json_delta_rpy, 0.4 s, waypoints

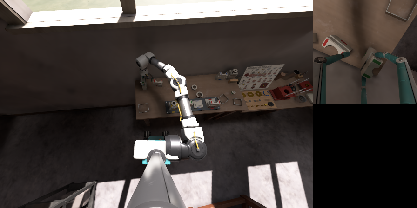R 665 120 127, 6 0 -100, -2 100 0, 91, tips 0 -61 199, 42 19 201, -44 20 201. Base. Camera 50 -1 1060, 36 0 -93, 1 -100 0

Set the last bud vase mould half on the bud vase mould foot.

{"arm": {"position": {"x": -49.7, "y": -109.6, "z": 98.8}, "rotation": {"roll": 0.1, "pitch": -0.1, "yaw": 25.0}, "grip": 0.43, "thumb": {"thumb_x": 0.0, "thumb_y": -0.1, "thumb_z": 0.0}, "index": {"index_x": -19.4, "index_y": -3.6, "index_z": -2.2}, "middle": {"middle_x": 19.3, "middle_y": -3.1, "middle_z": -1.8}}, "base": {"forward": 0.2, "left": 0.0, "turn_left": 0.0}}
